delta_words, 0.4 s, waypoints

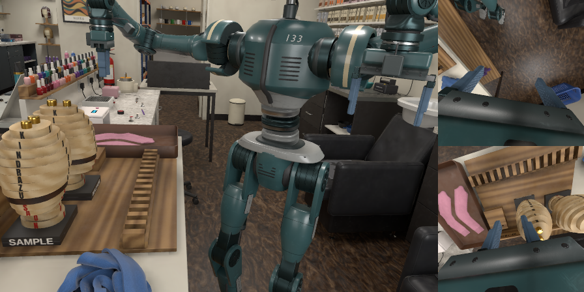R -348 139 1012, -1 100 0, 12 0 -99, 42. L 336 134 619, 0 100 0, 83 0 -56, 110. Base. Camera 1324, 2 34 94, 100 -6 0

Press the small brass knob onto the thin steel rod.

R right 4 away 3 tipright 1 L right 0 B500500500
